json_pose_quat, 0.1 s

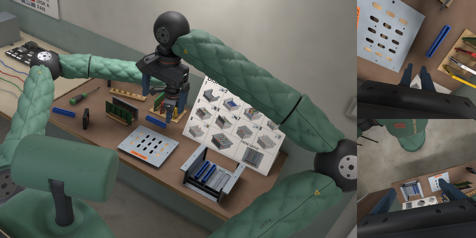R 425 2 484, 0 0 -100, 0 100 0, 110. L 804 193 92, 0 -1 -100, 94 34 0, 22. Base. Camera -243 -410 1034, 70 37 -61, 55 -82 13
{"right": {"position": [0.425, 0.002, 0.484], "rotation": [0.001, 0.000, -1.000, 0.001], "gripper": 0.110}, "left": {"position": [0.804, 0.193, 0.092], "rotation": [0.002, 0.573, 0.820, -0.004], "gripper": 0.022}, "base": [0.000, 0.000, 0.000]}

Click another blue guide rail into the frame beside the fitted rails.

{"right": {"position": [0.425, 0.003, 0.484]}, "left": {"position": [0.821, 0.241, 0.088], "rotation": [0.004, 0.645, 0.764, -0.001]}}
